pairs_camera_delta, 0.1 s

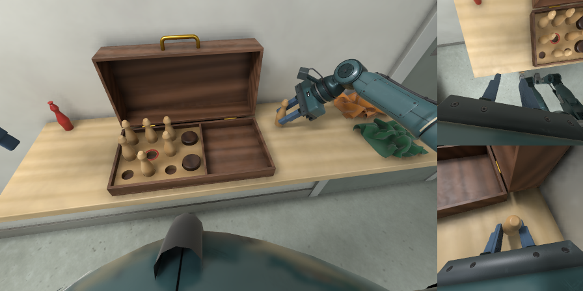R 205 -96 648, -60 38 70, 0 -88 48, 31. L -387 -10 352, 4 54 84, 98 16 -15, 40. Base. Head -8 48. Camera 1315, 0 -67 -74

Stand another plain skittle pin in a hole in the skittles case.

R: position x=+3 y=+8 z=-8 rotation rx=-0.2 ry=-0.2 rz=+0.0 grip=-6 | L: position x=+0 y=+0 z=+0 | base forward=+0 left=+0 turn_left=+0.0 | head pan=-0.1 tilt=-0.1
